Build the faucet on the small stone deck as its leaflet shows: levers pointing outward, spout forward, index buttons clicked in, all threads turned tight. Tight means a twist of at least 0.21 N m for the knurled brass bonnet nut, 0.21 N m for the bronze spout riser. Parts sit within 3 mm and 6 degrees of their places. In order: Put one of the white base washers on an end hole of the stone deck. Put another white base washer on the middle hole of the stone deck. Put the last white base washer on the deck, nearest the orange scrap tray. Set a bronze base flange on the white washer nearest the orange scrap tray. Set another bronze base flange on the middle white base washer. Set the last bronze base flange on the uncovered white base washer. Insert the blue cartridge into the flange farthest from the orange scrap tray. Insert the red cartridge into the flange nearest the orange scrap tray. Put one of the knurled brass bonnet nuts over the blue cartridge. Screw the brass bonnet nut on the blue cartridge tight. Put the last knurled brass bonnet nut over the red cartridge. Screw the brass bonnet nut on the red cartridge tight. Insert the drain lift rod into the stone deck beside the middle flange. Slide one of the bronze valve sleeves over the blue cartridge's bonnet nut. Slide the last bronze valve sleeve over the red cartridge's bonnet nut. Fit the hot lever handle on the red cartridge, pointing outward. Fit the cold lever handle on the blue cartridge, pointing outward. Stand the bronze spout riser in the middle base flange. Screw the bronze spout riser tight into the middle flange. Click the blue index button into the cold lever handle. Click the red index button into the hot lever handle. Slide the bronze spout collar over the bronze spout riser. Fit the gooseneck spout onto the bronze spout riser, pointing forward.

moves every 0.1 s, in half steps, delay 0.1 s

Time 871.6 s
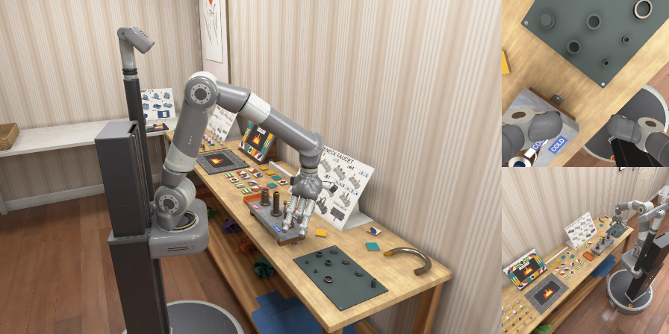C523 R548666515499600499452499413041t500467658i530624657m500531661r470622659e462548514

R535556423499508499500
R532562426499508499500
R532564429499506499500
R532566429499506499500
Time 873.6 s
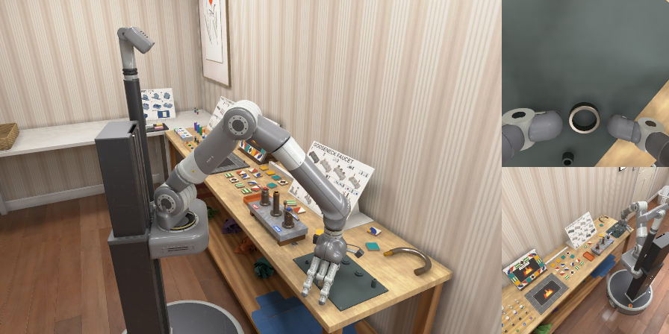C523 R563703482499600499442498418041t500467658i530624657m500531661r470622659e492567498

hold
hold
Rt500506500m500494500r500503498
hold
hold
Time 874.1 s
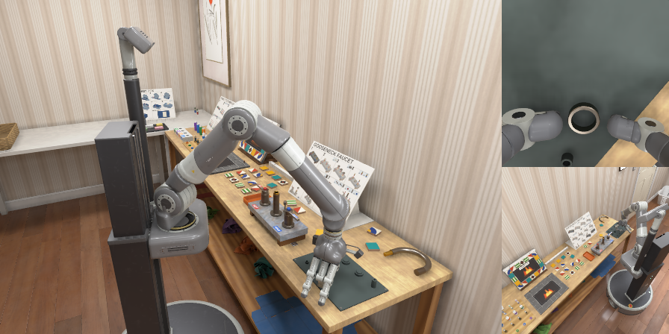C523 R562704482499600499442499418039t500468658i530624657m500530661r470623659e492567498

Rt500504500m500494500
Rm500494500
Rt500503500m500494500
Rt500503499m500494499
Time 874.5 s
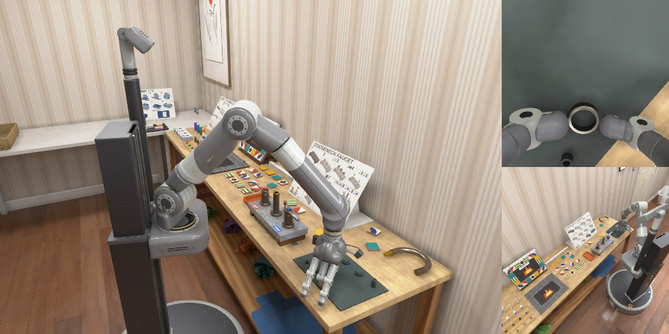C523 R562703482499600499442499418026t500473658i530624657m500522661r470624657e492567498

Rt500500499m500497498r500500501
Rt500502498i500496504m500495497r500496504
Rt500503498i500495505m500494497r500493506
R500496500i500493506r500495504
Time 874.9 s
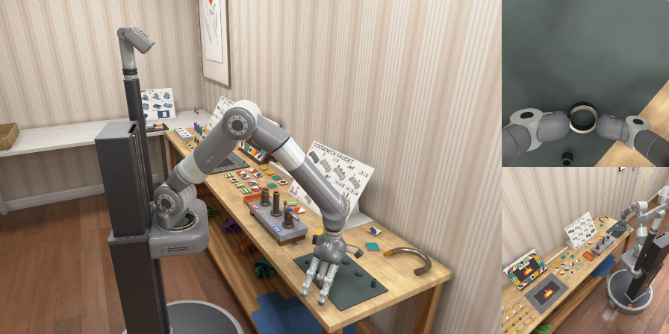C523 R562703482499600499442499418023t500473658i530624657m500520660r470625657e492567498

R500488500t500504499i500495504m500494498r500497503
R500474503t500505498m500493497r500495503
R496458510t500506498i500495503m500492497r500493505
R490442526i500494504m500491496r500493505
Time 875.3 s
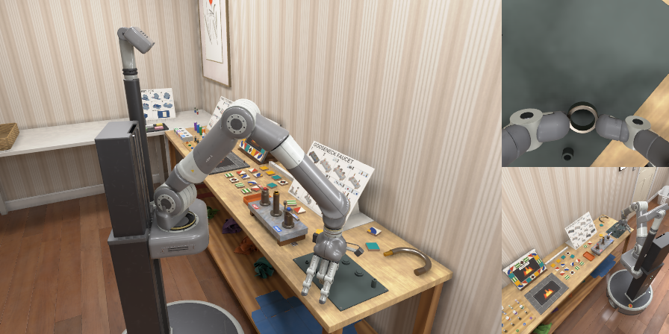C523 R562700482499600499442499418023t500473658i530617663m500520660r470618663e490566498

R482426543500498500500t500507497i500493505m500490496r500492505
R477416555t500507497i500492505m500489495r500492505
R474414558499498501500t500508497i500492505m500488495r500493504
R474416558500496503500t500508496m500487494r500494504
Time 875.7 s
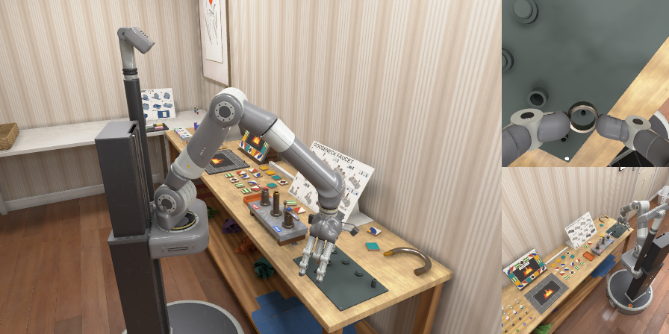C523 R559685491500600499443499418023t500474658i530610668m500520661r470608669e480557505

R475420561t500509496i500494503r500494503
R473424565501498501500i500494503m500486493r500494503
R469434572501496501500t500510495i500494503m500485492r500495503
R464448581i500494503r500496502
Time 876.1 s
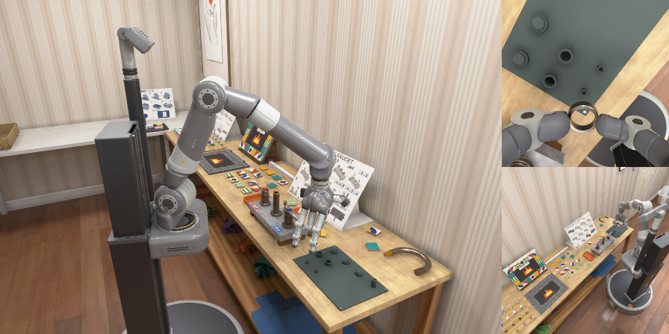C523 R553667504500600498445499417023t500474658i530602673m500520661r470601673e467550512

R462464590500496503500
R461478594499496501500r500497501
R461490594500496500500
R459498595501496501500
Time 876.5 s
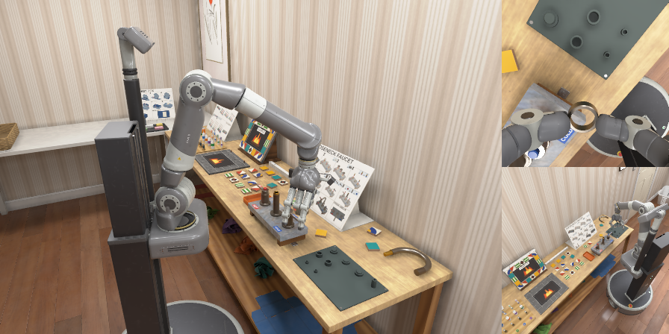C523 R545658523500600498447498415022t500474658i530596675m500520661r470596676e456546517

R459500595501496501500
R461500597501494501500i500498501r500499500
R459500595
R459500595501496501500
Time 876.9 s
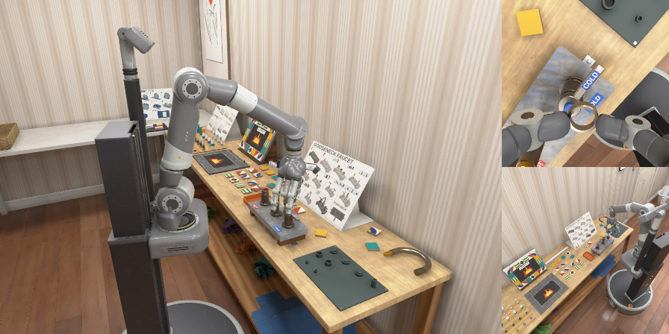C523 R536658545499600498450498413022t500474658i530596676m500520661r470595676e451545521

R459500595500496500500
R462500587500496500500
R469500569503496500500
R482500543
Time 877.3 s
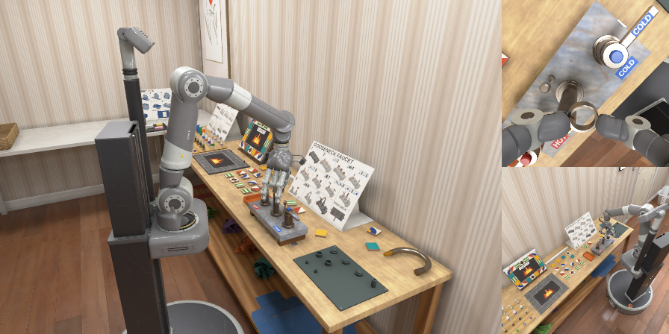C523 R526658565499600497453497412022t500474658i530595676m500520661r470594676e449545524

R494500519
hold
hold
hold
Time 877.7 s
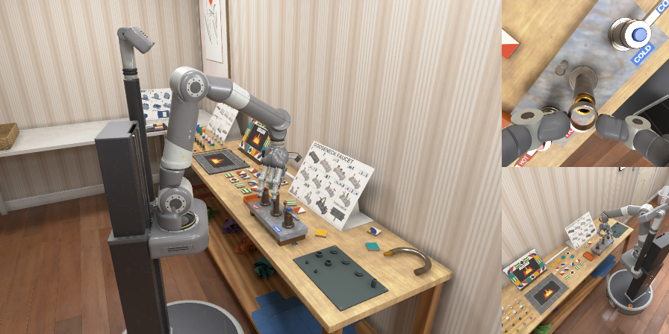C523 R524658572500600499453499412022t500474658i530595676m500520661r470594676e449545525

hold
R499508499500500503500
R499518499
R500522500
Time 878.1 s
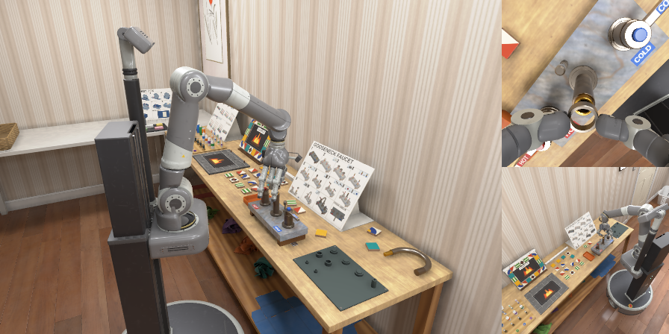C523 R524659571499600499453498412022t500474658i530595676m500520661r470594676e450545525

R499520501
R499518499
R499518499
R500512500
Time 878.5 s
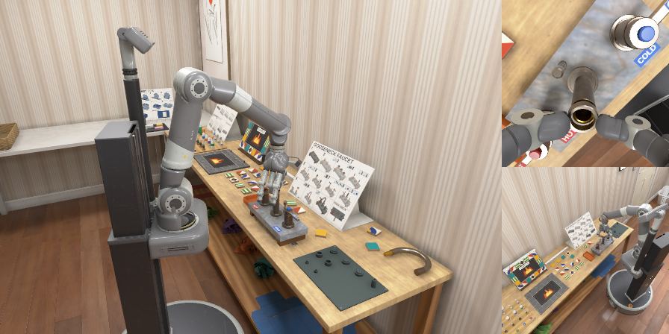C523 R524663571498600499454498411022t500474658i530595676m500520661r470594676e452546526

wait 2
Rt500507497m500488495
Rt500502499m500496498
Rt500499500m500501500
Rt500498500m500502500
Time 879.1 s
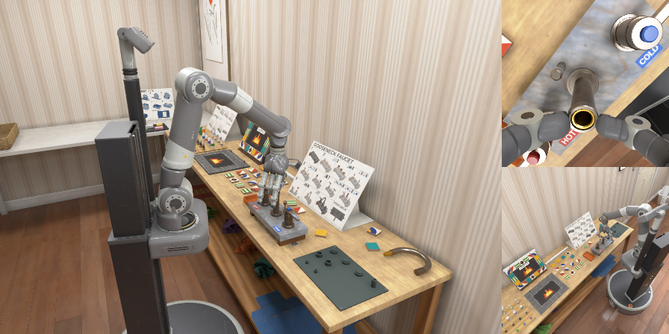C523 R524665571498600499453498412023t500474658i530595676m500520661r470594676e453546526

Rt500496500m500504500
Rt500494500i500504498m500507500r500504498
Ri500516491m500509500r500517491
Ri500517491m500507499r500520489
Ri500516490m500504499r500517490
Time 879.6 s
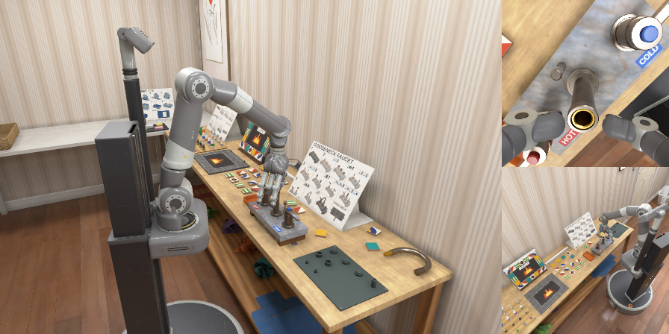C523 R524665571498600499453498412036t500469658i530603672m500527661r470604671e453546526

Ri500515490r500515489
Rt500500499i500513490r500511492
Rt500501500r500508494
R500496500r500504497
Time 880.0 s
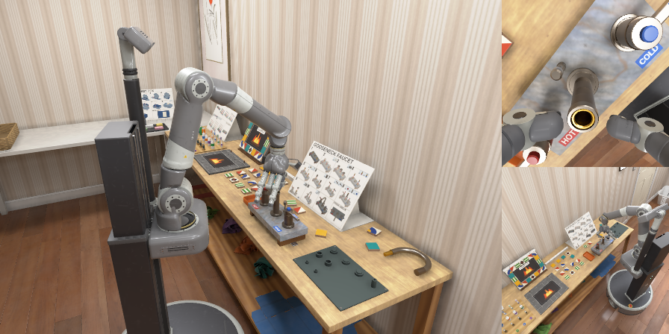C523 R524665571498600499453498412039t500468658i530622660m500530660r470623659e453546526

R500472500i500504496
R500448500
R499440499
R500446500
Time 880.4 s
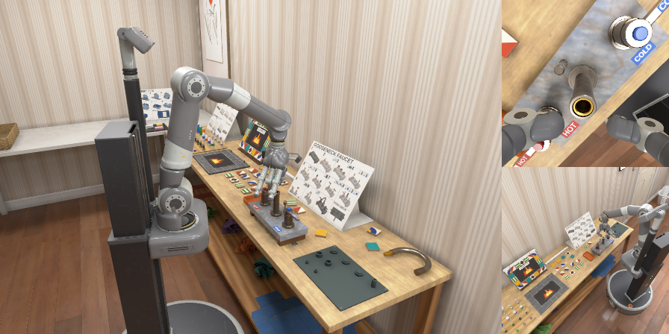C523 R524657571499600499453498411038t500468658i530621660m500530660r470625657e450545525

R500468500
hold
hold
hold
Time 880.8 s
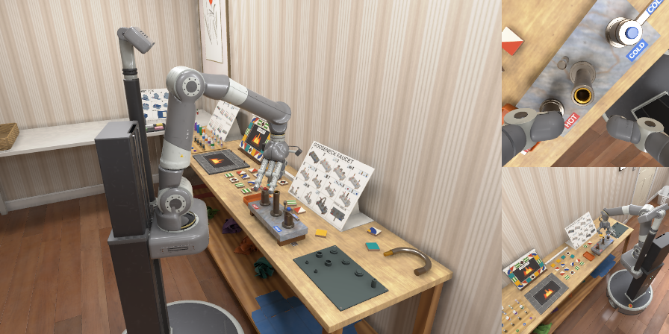C523 R524651571498600499453498412038t500468658i530621660m500530660r470625657e447544525

Rt500499500i500503497
Rt500493507i500499501m500507507r500495504
Rt500477517i500488508m500525517r500485511
Rt500455520i500483512m500547519r500477516
Rt500449512i500475514m500551510r500472516
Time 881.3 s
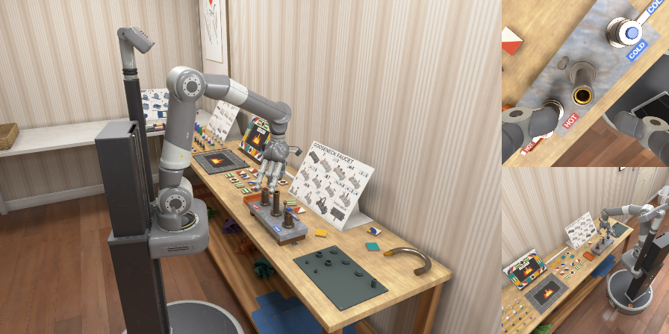C523 R524651571498600499453498412066t500456669i530614666m500546673r470615664e447544525

Rt500460502i500480510r500479511
Rt500477497i500486506m500517498
hold
hold
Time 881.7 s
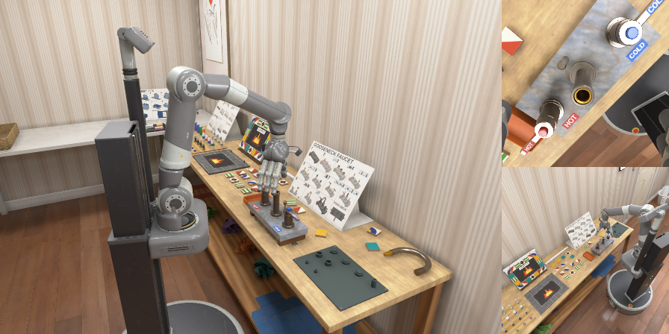C523 R524652571498600499453498412152t500409677i530592677m500590678r470592678e447544525

B499500500
B491500500
B477500500
B468500500
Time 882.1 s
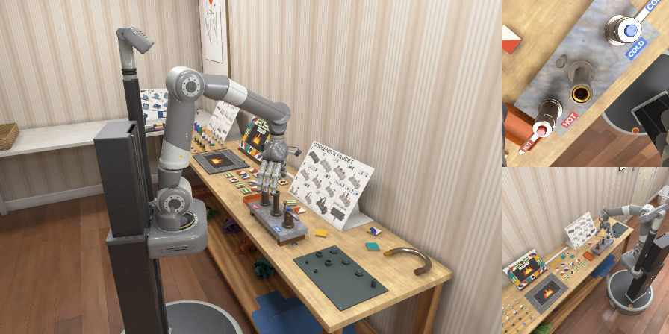C523 R522652571498600499453498412152t500407676i530591678m500591678r470591678e446544524

B471500500
B484500500
R506502500 B496500497
B501500490
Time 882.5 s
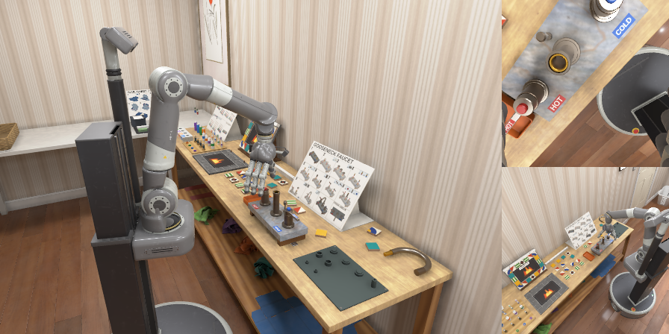C523 R511651569499600499453498412152t500407676i530591678m500591678r470591678e434544523

B501500480
B500500471
R501500499 B500500464
B500500457
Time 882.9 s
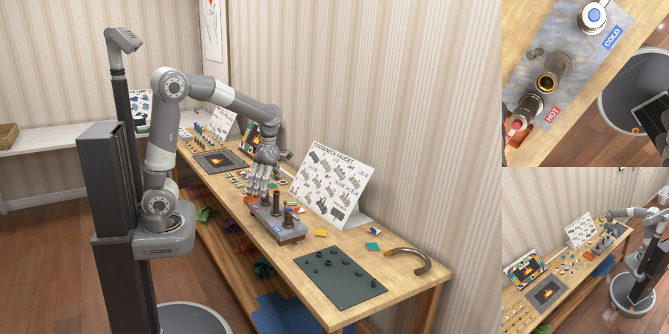C523 R515651562498600499447498415152t500407676i530591678m500591678r470591678e435544521

B500500449
R500500497 B500500443
B500500437
B500500432
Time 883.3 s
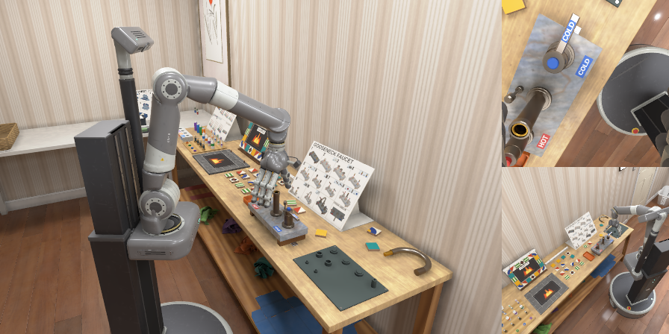C523 R521651543498600499434498425152t500407676i530591678m500591678r470591678e436544516

B500500428
B500500425
B500500422
B500500420
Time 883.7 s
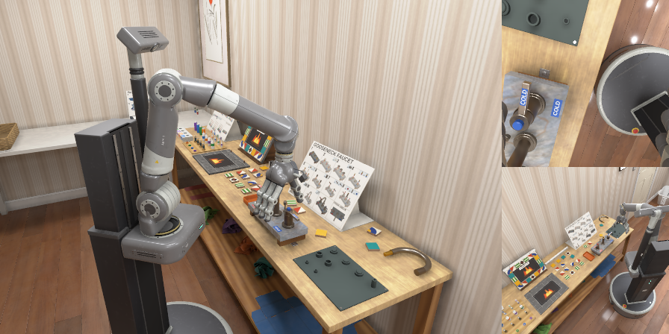C523 R525651515498600500419498441152t500407676i530591678m500591678r470591678e436544509

B500500419
B500500420
B500500421
B500500423
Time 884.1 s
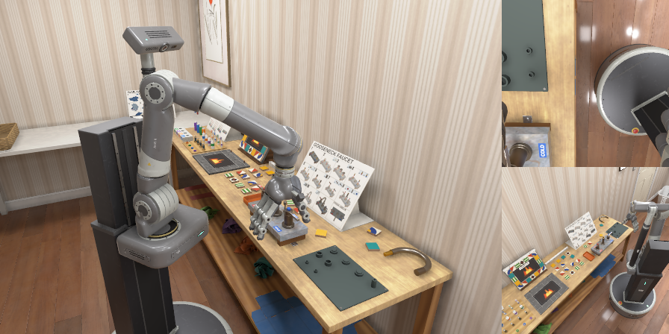C523 R522651485498600500407498463152t500407676i530591678m500591678r470591678e433544501

B500500426
B500500430
B500500435
B500500440
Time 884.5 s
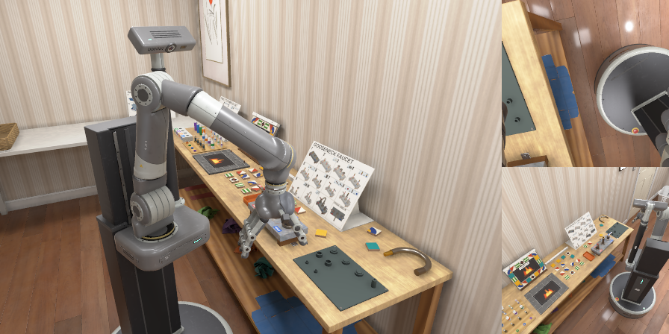C523 R512651460498600501401498485152t500407676i530591678m500591678r470591678e430544495

B500500447
B500500454
B500500461
R501500501 B500500468
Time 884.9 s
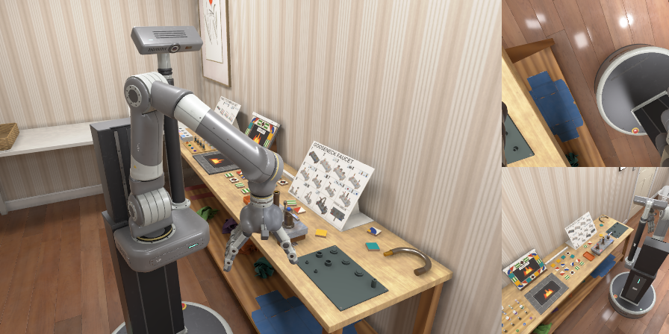C523 R502651443498600501400498501152t500407676i530591678m500591678r470591678e426544491

B500500477
B500500486
R500500503 B501500494
B507500499
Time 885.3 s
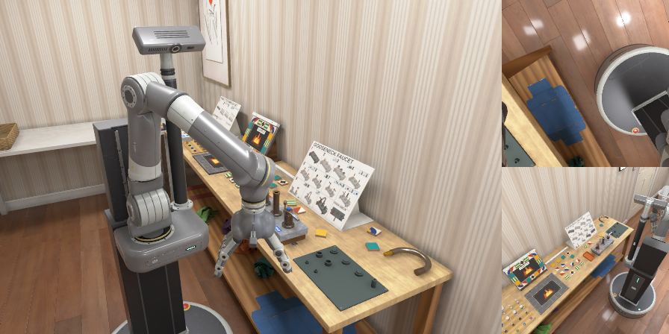C523 R498651437498600501400498507152t500407676i530591678m500591678r470591678e424544489

B518500500
B531500500
B543500499
B553500499
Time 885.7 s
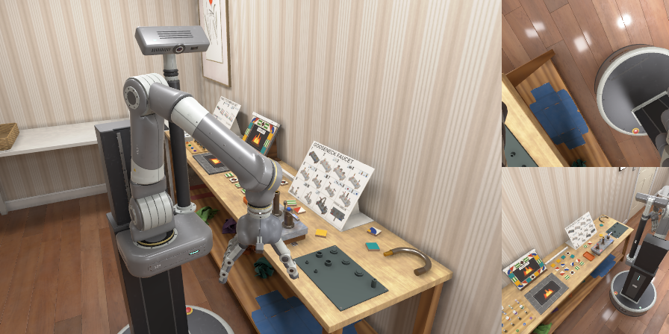C523 R503651429498600501400498507152t500407676i530591678m500591678r470591678e428544483

B558500499
B560500499
B559500499
B555500499
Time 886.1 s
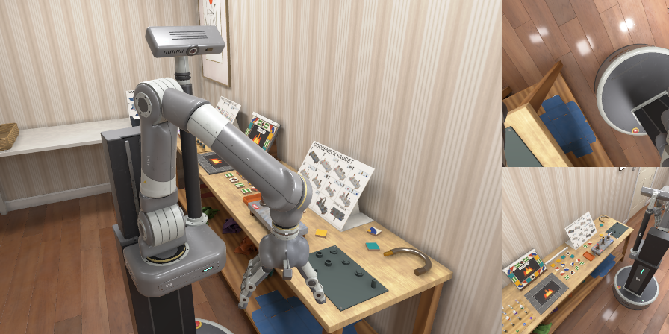C523 R517652407498600501400498507152t500407676i530591678m500591678r470591678e442544462

B547500499
B536500499
R499498501 B523500500
B510500500
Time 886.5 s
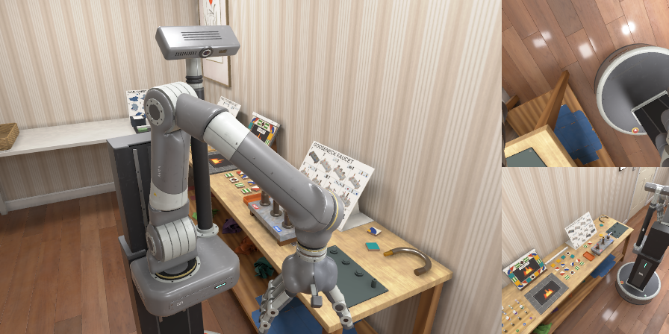C523 R527652391498600501400498508152t500407676i530591678m500591678r470591678e453544444

B502500503
B499500509
B499500517
B500500524
